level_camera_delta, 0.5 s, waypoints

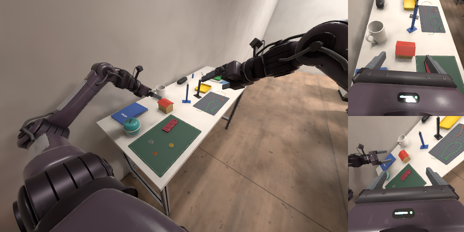R 168 205 446, -48 59 65, 87 41 28, 110. L -125 351 616, 54 65 54, 71 0 -70, 110. Camera 523, 0 65 76, 100 0 0

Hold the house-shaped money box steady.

done
